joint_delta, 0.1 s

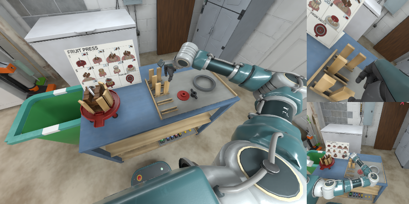R joints 72 69 -72 113 58 -68 48, 548 -262 166, -1 0 -100, 100 -1 -1, 20, tips 15 23 124, 15 71 125, 7 44 74, -10 40 66, -21 39 60. Torso joints 711. Base. Head -18 55. Camera 121 -28 592, 54 -18 -82, -32 -95 0

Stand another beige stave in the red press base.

R491498497500490507506499t500501500i500500500m500500500r500500500l500500500 B500500500 E500500
